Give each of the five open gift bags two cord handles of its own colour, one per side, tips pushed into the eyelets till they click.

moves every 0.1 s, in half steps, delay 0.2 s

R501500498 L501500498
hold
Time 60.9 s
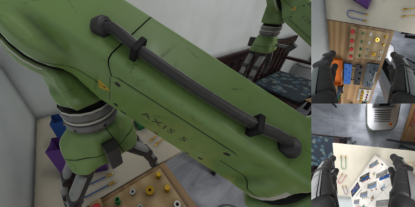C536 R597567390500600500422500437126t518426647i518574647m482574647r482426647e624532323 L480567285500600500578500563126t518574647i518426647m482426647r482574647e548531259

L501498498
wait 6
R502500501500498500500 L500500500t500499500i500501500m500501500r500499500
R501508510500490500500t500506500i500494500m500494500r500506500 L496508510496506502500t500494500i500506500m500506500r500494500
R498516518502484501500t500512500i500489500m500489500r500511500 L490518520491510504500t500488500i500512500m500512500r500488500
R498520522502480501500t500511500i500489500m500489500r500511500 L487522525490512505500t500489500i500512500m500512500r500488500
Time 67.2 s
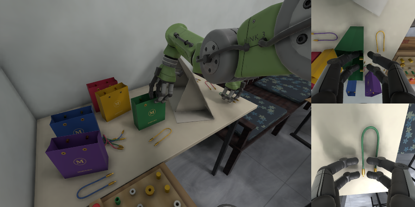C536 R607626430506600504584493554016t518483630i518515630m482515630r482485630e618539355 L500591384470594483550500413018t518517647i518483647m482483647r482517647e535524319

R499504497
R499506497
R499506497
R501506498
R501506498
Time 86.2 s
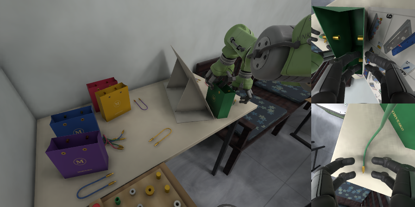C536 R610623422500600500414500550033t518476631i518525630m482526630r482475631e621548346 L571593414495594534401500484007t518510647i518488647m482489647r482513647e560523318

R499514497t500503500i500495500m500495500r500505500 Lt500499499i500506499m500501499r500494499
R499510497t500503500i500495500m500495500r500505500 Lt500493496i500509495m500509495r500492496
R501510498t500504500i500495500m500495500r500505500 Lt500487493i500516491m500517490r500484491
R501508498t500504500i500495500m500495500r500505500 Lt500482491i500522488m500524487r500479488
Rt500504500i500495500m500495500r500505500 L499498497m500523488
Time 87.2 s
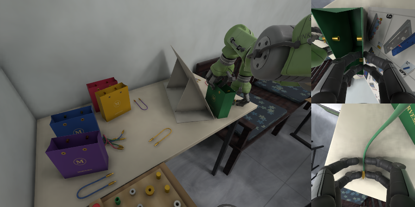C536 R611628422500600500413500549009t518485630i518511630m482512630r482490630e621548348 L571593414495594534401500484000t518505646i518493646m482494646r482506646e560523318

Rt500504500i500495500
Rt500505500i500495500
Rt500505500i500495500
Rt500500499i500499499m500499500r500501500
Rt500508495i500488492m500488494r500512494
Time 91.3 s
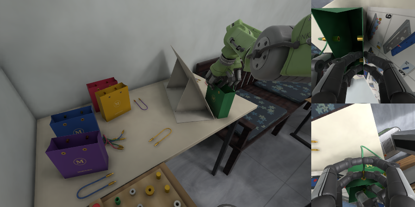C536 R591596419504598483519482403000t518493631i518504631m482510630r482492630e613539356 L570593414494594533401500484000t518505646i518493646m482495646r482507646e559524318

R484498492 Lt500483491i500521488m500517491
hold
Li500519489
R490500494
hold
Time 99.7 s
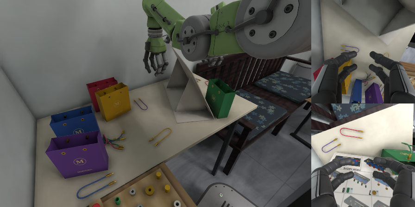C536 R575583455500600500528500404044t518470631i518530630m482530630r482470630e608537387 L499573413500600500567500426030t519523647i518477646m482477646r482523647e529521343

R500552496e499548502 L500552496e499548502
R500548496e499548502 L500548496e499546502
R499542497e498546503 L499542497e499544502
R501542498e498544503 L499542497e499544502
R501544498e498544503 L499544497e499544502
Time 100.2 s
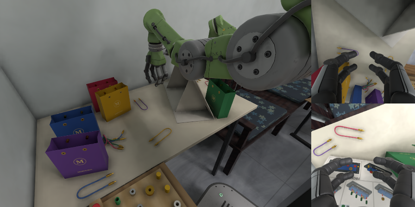C536 R575597454500600500528500404044t518470631i518530630m482530630r482470630e608549386 L499587413500600500567500426030t519523647i518477646m482477646r482523647e529534343

R499544497e498544503 L502544497e499542502
R499542497e498544503 L502542497e499542502
R499538497e498542503 L500540496e498542503
R501538498e498542503 L499540497e498542503
R501534498e498540503 L499534497e498540503
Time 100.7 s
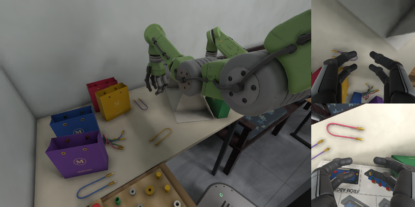C536 R575609454500600500528500404044t518470631i518530630m482530630r482470630e608561386 L499599413500600500567500426030t519523647i518477646m482477646r482523647e529546343

R499524497e498534503 L499524497e498532503
R499510497
hold
hold
hold
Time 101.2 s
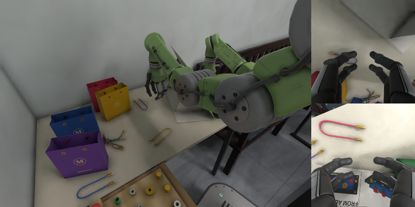C536 R574615455499600500528501404044t518470631i518530630m482530630r482470630e608570387 L499605414500600500567500426030t519523647i518477646m482477646r482523647e529555343

hold
L478488491498500503500
L452472482494500506500
L429456474492500509500
L415444470490500512500
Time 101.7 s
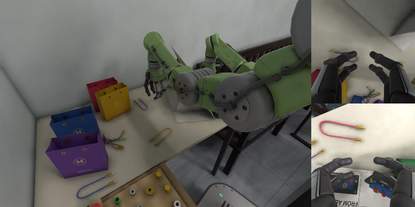C536 R575615455500600500528500404044t518470631i518530630m482530630r482470630e608570387 L496604412498600499567500426030t519523647i518477646m482477646r482523647e528554343

L414430471486500515500
L418422476484500518500
L415430481482500522500
L411446487480500520500
L420472487485500516500
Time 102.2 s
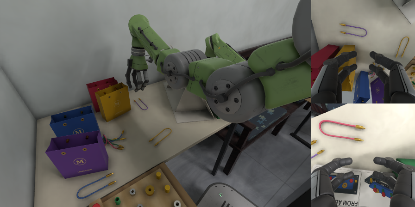C536 R575615455500600500528500404044t518470631i518530630m482530630r482470630e608570387 L473587406485598487567500426030t519523647i518477646m482477646r482523647e520542347

L435494490490500512500
L463504491
hold
hold
R502498497
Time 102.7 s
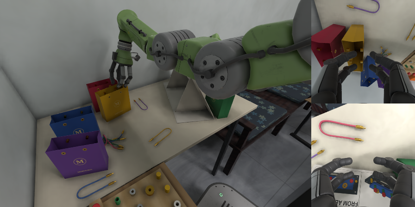C536 R574616455500600500528500404044t518470631i518530630m482530630r482470630e608570386 L456582404475594477567499426030t519523647i518477646m482477646r482523647e512531352

hold
hold
hold
hold
hold
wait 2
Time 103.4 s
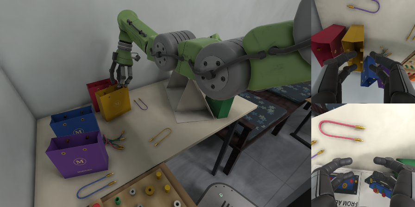C536 R575616454500600500528500404044t518470631i518530630m482530630r482470630e608570386 L457582404475594477567500426030t519523647i518477646m482477646r482523647e513531352

L502498497
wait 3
R492470497504506505500t500506500i500495500m500495500r500505500 L500504496t500495500i500504500m500505500r500495500
R483440497510514511500t500512500i500489500m500489500r500511500 L500512496
R474412488515518517500t500511500i500488500m500488500r500512500 L500520496499502502500t500495500i500504500m500505500r500495500
R469396478519522519500t500499499i500498499m500498499r500502499 L500526496t500495500i500504500m500505500r500495500
R467392458519520519500t500503497i500490495m500490495r500510495 L500528496t500495500i500504500m500505500r500495500
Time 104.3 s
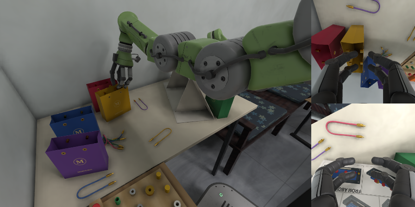C536 R572607454494600505521506403029t518478631i518523631m482523630r482477631e608569386 L457584404475594477567500426022t519518647i518480646m482481647r482519647e513532352

R467402436518516516500t500498500i500497500m500497500r500503500 L500526496t500495500i500504500m500505500r500495500
R469422414516510512500t500502501 L500522496t500495500i500504500m500505500r500495500
R473442400511506509500t500503502m500501503 L500516496t500495500i500504500m500505500r500495500
R481464410504502505500t500506498i500492497m500492497r500508497 Lt500495500i500504500m500505500r500495500
R489482427501498503500t500512493i500481489m500481489r500519489 L501500498t500495500i500504500m500505500r500495500
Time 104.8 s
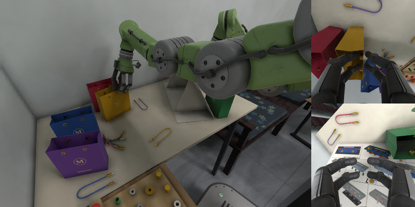C536 R563582440482595524505526403020t518480630i518517630m482516630r482483630e610568375 L456591404474594476567499425009t519511647i518486646m482488647r482513647e513535352

R493492436t500500501i500501501m500501501r500499501 Lt500496500i500504500m500505500r500495500
R494494439500496500500t500497503m500508504 Lt500499500i500504500m500501500r500495500
R494494439 Li500504500r500499499
R493494436499496502500 L500498496t500497499i500501500m500503499r500497499
R493494436 L498484492502502501500t500491496i500509496m500512495r500489495
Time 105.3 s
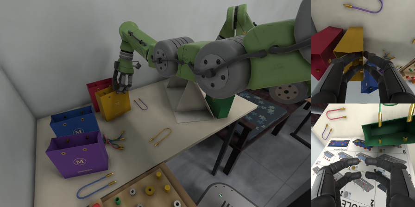C536 R560578421479594526506528404013t518485630i518513629m482514629r482486629e616567364 L456592404474594477567500425000t519507647i518491647m482492647r482507647e513535352

R495496437500498500500 L489470484502508504500t500486493i500517491m500520490r500480490
R495496437500496500500 L466474453505522510500t500484491i500523487m500525486r500476486
R496494436 L443484419506538516500r500477487
R494494435500496500500 L440490400508558517500i500522488
R493496432500494500500 L454490405509574513500
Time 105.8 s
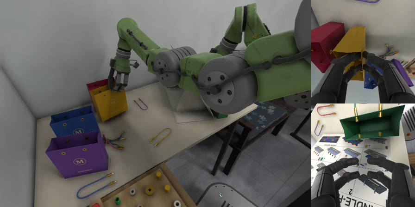C536 R558577405478594526508528404016t518484631i518516630m482516630r482484630e622567357 L451588398467593483557505418000t519504646i518492646m482493647r482505646e514540347

R489504413497488498500 L485490422506582509500
R485514393494482498500 L515490439502586504500
R484528388492474495500 L539494435497586501500
R481544391489464491500 L550498421493586500500
R478562401485454486500 L557500410491578499500
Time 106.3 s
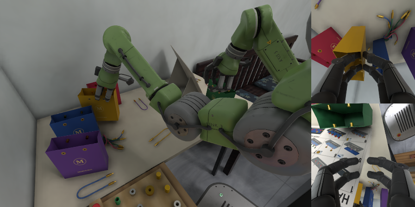C536 R555578381477595522518526405016t518484631i518516630m482516630r482484630e629566354 L446585377460590517489514402000t519504646i518492646m482493647r482505646e520561320

R476574411485448483500 L556504408489570498500
R479570432487452483500 L553506408489562498500
R483558456491462485500 L552508410489556498500
R492532479494478491500 L551508412490554501500
R500510493 L551508416490552501500
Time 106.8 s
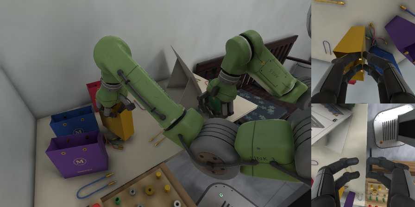C536 R549595358486599504557511419016t518484631i518516630m482516630r482484630e626570356 L460585354476592532430507428000t519504646i518492646m482493647r482505646e531566301

L543510432492540502500
L531512451494528501500
L525514461496524500500
L521514463496522500500
L515520476496514500500
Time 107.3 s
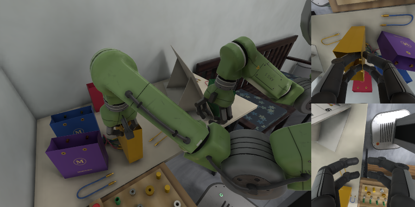C536 R549598356488599501563508422016t518484631i518516630m482516630r482484630e625571356 L471588336486593534409501459000t519504646i518492646m482493647r482505646e543565291

L509522489
L504514498
L503506499500500500500
hold
hold
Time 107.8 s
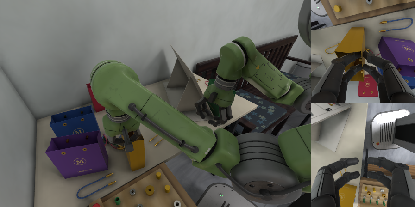C536 R549598356488599501563508422016t518484631i518516630m482516630r482484630e625571356 L473592332489594533406500467000t519504646i518492646m482494646r482506646e547566289

hold
Lt500486493i500523487m500523487r500478488
R501500503
Re522462499
R502500501e523462501
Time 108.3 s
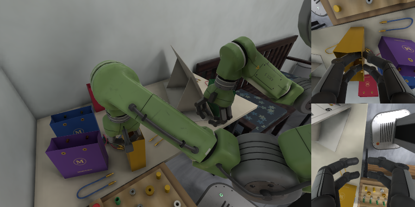C536 R549598356488599501563508422016t518484631i518516630m482516630r482484630e625571356 L473592332489594533405500467000t519504646i518492646m482494646r482506646e547566289

Re523462501
Re523462501
hold
hold
R475510498501498498500t500497500i500503500m500502500r500497500
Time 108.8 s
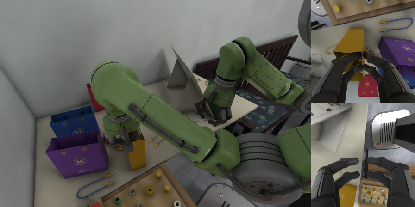C536 R549598357488599501563508422016t518484631i518516630m482516630r482484630e624571356 L473592332489594533405500467000t519504646i518492646m482494646r482506646e547566289

R444522498501496498500t500492500i500508500m500508500r500491500e449500498
R412532496502496497500t500487500i500513500m500513500r500487500e424492497
R392540495505494496500e403494496
R381544493504494498500e395496497
R381546493502494497500
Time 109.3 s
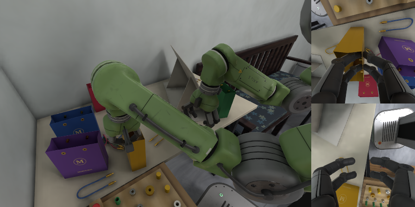C536 R535603356491600502565508424036t518474631i518525631m482525630r482475631e615571356 L474592332489594533406500467000t519504646i518492646m482494646r482506646e547566289

R386546494504494498500
R394548495503494499500 L503502499
R429546496502496501500
R466538497
R491522499
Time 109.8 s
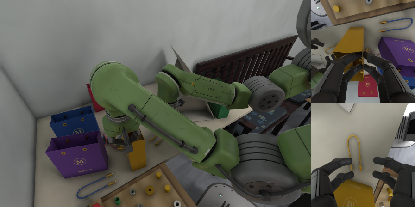C536 R505617355496600505569506428043t518470631i518530631m482530630r482471631e586568355 L473592331489594533406500467000t519504646i518492646m482494646r482506646e547566289

R500508500
hold
hold
hold
R503502499500498500500t500505500i500497500m500497500r500503500
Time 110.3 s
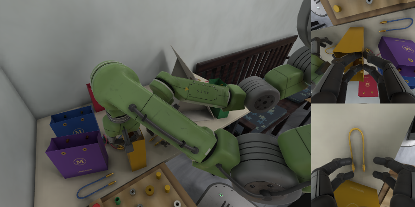C536 R502621355495600505569507428043t518470631i518530631m482530630r482471631e582569354 L473592331489594533405500467000t519504646i518492646m482494646r482506646e547566289

R502508501t500507500i500495500m500495500r500505500
R502516501500498500500i500495500r500505500
R502518501500498500500i500495500m500495500r500505500
R502518501500498500500i500495500m500495500r500505500
R502518501t500501500i500495500m500495500r500505500
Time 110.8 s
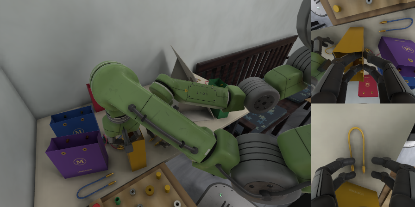C536 R502623355495600505570507429032t518477631i518525631m482525630r482475630e582569354 L473592331489594533405500467000t519504646i518492646m482494646r482506646e547566289

R504516500t500502500i500495500m500495500r500505500
R503512499t500503500i500495500m500495500r500505500
R503510499t500504500i500495500m500495500r500505500
R502506501t500504500i500495500m500495500r500505500
Rt500504500i500495500m500495500r500504500
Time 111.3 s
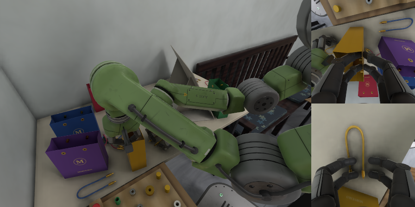C536 R502628355495600505571507430022t518479631i518518631m482518630r482483630e582570354 L473592331489594533405500467000t519504646i518492646m482494646r482506646e547566289

R502504501t500504500i500495501m500496501r500504501
Rt500504500i500496501m500496501r500504501
Rt500504500i500496501m500496501r500504501
Rt500504500i500495500m500495500r500504500
Rt500505500i500495500m500498500r500505500
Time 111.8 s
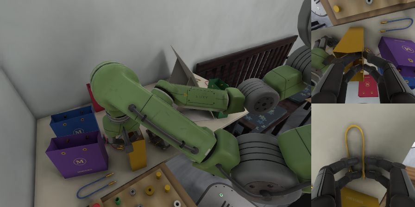C536 R502628355495600505571507430009t518486631i518511630m482511630r482490630e582570354 L473592331489594533405500467000t519504646i518492646m482494646r482506646e547566289

Rt500505500i500495500m500501500r500500499
Rt500505500i500495500m500501500
Rt500505500i500495500
Rt500501499i500499499m500499500
Rt500504497i500494496m500494497r500506498
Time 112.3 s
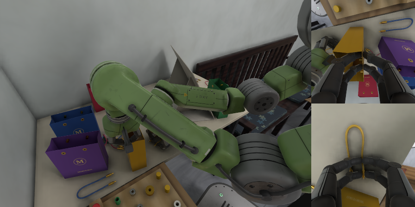C536 R502628355494600505571508430000t518491632i518505631m482510631r482490630e582570354 L473592331489594533405500467000t519504646i518492646m482494646r482506646e547566289

Ri500493496
hold
R504502500t500505497i500493496m500494497r500506497
R504490500i500492496r500507497 Lt500486493i500523486m500522488
R504474500t500506496i500491495m500493496r500508496
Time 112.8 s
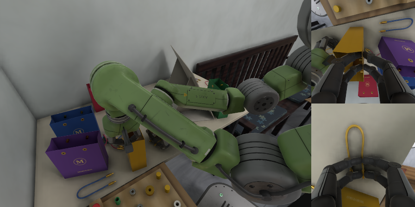C536 R502628355495600505571508430000t518491631i518505631m482509630r482491630e582570354 L473592331489594533405500467000t519504646i518492646m482494646r482506646e547566289

R501446498i500490494m500492496
R500426496499500502500t500507495m500491495r500509495
R496404491501500503500t500508495i500489493m500490495r500510495
R496388488501500503500i500488492m500489494r500511494
R495380490500502504500t500509494i500487491m500488493r500512493
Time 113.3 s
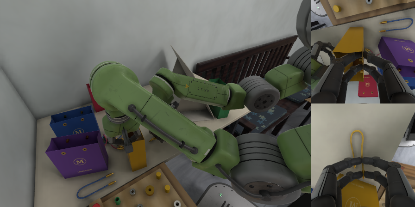C536 R502616355494600505571508430000t518491631i518505631m482509630r482491630e582568354 L473592331489594533406500467000t519504646i518492646m482494646r482506646e547566289

R498382496i500486491
R504390519499506502500t500510493i500485490m500487492r500513492
R513404546496510500500m500486492r500514492
R526444578493514496500t500511493i500484489m500485491r500515491
R533484590493520493500t500511492i500483488m500485490r500516490
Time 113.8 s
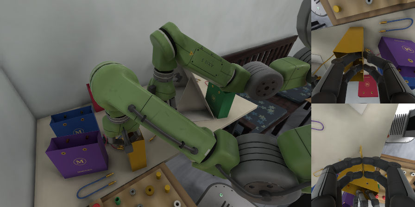C536 R501585356490599504568510427000t518492631i518505631m482509630r482491630e578556354 L473592331489594533406501467000t519504646i518492646m482494646r482506646e547566289

R526526545489530488500t500512491m500484489r500516489
R513548482485536483500t500513491i500482487m500483489r500517489
R500552429482534484500i500481486m500482488r500518488
R487544402484528488500t500513490i500480485r500519487
R478538396488522490500t500514490i500479485m500481487
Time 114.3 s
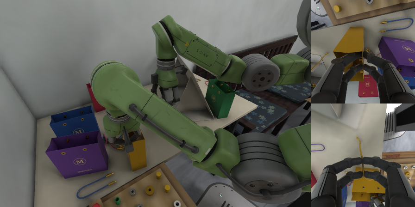C536 R507588364500600494548495413000t518492631i518505631m482509630r482491631e579552361 L473592332489594533406500467000t519504646i518492646m482494646r482506646e547566289

R473532405488518493500i500479484m500480486r500520486
R472520435492512497500t501515489i500478483r500521485
R474506467m500479485
R486498489t500516488i500477482m500478484r500522484
R497498498499500502500i500476481r500523483
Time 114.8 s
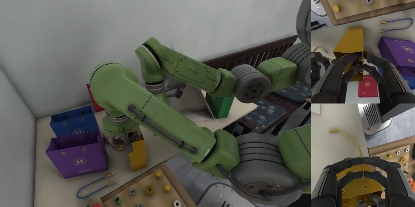C536 R500596342506599484532483407000t518492631i518505631m482509630r482491631e570558354 L473592331489594533406500467000t519504646i518492646m482494646r482506646e547566289

Rt500517487i500475480m500477483
Rm500476482r500524482
Rt500518486i500474478r500525481
Rm500475481
R503498499t500519485i500473477m500474480r500526480
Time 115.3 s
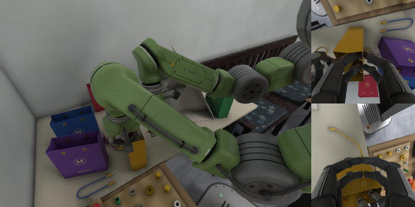C536 R498596341506599484532483407000t518492632i518505631m482509630r482491630e568558354 L473592331489594533406500467000t519504646i518492646m482494646r482506646e547566289

Ri500472476m500474479r500526479
Rt500520484i500472475m500473478r500527478
Ri500471475
Rt500520483i500471474m500472478r500528477
R504498500
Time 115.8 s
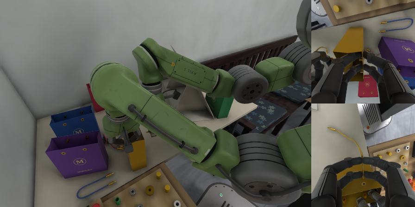C536 R498596341506599484532483407000t518492632i518505632m482509630r482491631e568558354 L473592331489594533406500467000t519504646i518492646m482494646r482506646e547566289

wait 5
Rm500472477
hold
hold
R498498499
R492498497500498500500t500523479i500467468m500468472r500532471
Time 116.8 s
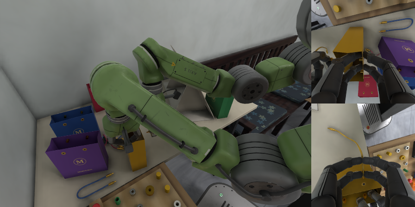C536 R499596341506599484532483407000t518492632i518505632m482509630r482491631e569558354 L473592331489594533406500467000t519504646i518492646m482494646r482506646e547566289

R486498496500496500500t500524478i500467466m500468470r500533469
R483498494499496502500i500466466
R485496493499496502500m500467470e485484498 Le499502502
R487498494
R489498495
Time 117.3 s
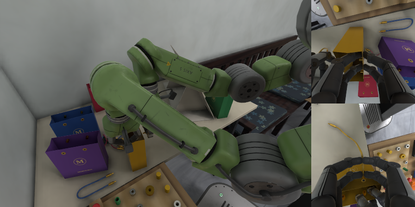C536 R495596340506598484535483408000t519492632i518505632m482509630r482491631e566557353 L473592331489594533406500467000t519504646i518492646m482494646r482506646e547566289

R489498495
R485496493
R484496492
R485494493 Lm500521489
R487494494 Li500521488m500519490r500476487
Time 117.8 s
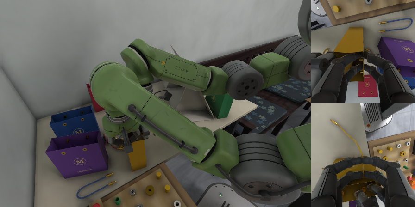C536 R491596338506598484535482408000t519492632i518505632m482509630r482491630e562554353 L473592331488594533406500467000t519505647i518493645m482495646r482507646e547566289

hold
R494494498 Lt500481490i500518490m500520488
hold
hold
hold
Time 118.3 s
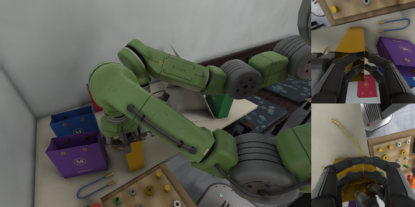C536 R490596337506598484535482408000t519492632i518505632m482509630r482491630e561553352 L472592331488594532406499467000t519507647i518495644m482496646r482509647e546566289

R500494500i500467467m500468471r500532471
R505496503t500523480i500468469m500469473r500531473
R510496504i500468470m500470474r500531474
R511496505t500522481i500469471m500470475r500530475
hold
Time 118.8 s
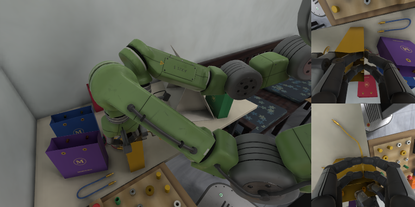C536 R491596338506598484536483408000t519492632i518505632m482509631r482491631e562554352 L473592331488594533406500467000t519507647i518494645m482496646r482508647e546566289

Rt500522482i500470472m500471476 Lt500483492i500520489m500522488r500477488
Rt500521482r500529475
Rr500529476
Lm500523487
Ri500470473 L503498499500500500500
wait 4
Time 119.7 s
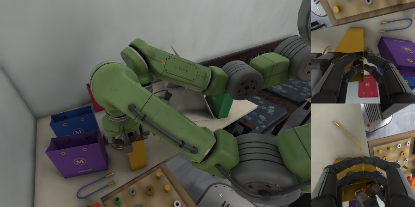C536 R492596338506598484536483408000t519492632i518505632m482509631r482492631e562554353 L473592331489594533406500467000t519505647i518493645m482495646r482507647e547566289

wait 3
Lt500486492i500519489m500522487r500479489
Rt500517486i500475478m500476481r500524481 Lt500493497i500509496m500511495r500490496
Rt500502494i500494491m500493492r500506492 Lt500501500i500499500m500499500r500501500
Rt500484498i500517498m500514499r500486499 Lt500502500i500498500m500498500r500502500
Rt500478500i500524499m500521500r500479500 Lt500502500i500498500m500498500r500502500
Rt500479503i500525502m500523502r500477502 Lt500502500i500498500m500498500r500502500
Rt500490501i500514501m500512501r500488501 Lt500503500i500498500m500497500r500502500
Rt500498500i500505500m500504500 Lt500509500i500491501m500492500r500507500
Li500492501m500492500
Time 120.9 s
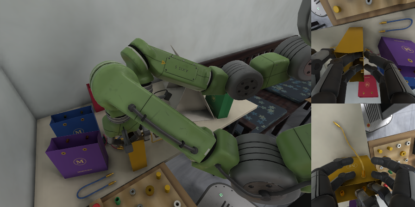C536 R492596338506598484535483408041t519470632i518527631m482528630r482472630e562554353 L473592331489594533406500467003t519509647i518490646m482492646r482510647e547566289

Rt500501499 Li500495501
Li500499500
hold
Lm500499500
hold
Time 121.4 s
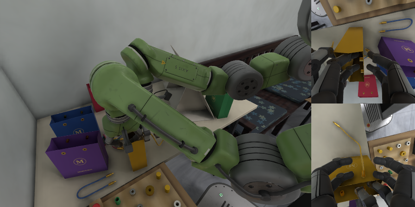C536 R492596338506598484535483408043t519470630i518530630m482530630r482470630e562554353 L473592331489594533406500467018t519517647i518483646m482484646r482517647e547566289

hold
hold
hold
R508486505498502499500 L502492501
R516470512498506499500 L503482502
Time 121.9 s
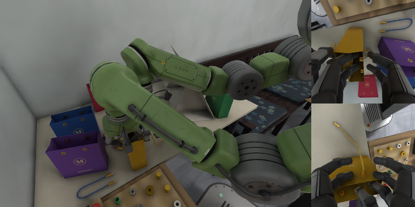C536 R492596338506598484535483408043t519470630i518530630m482530630r482470630e562554353 L473592331489594533406500467018t519517647i518483646m482483646r482517647e547566289

R528472523496528500500 L501472513
R542488531492560497500 L496468528
R546508536489582498500 L488476545
R540520535491588499500 L482488558
R531524534494588498500 L485506554
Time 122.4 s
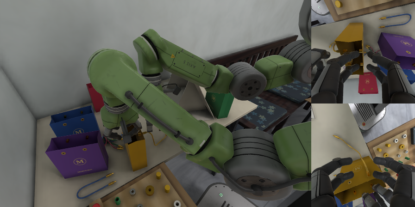C536 R498591344501598478506478403043t519470630i518530630m482530630r482470630e568556356 L472587335489594533406500467018t519517647i518483646m482483646r482517647e544564290

R522524533498588499500 L487522539500500500500
R517524532501588498500 L494530520
R513522532503588495500 L500526507
R510524530505588492500 L504516500
R510530525506588490500
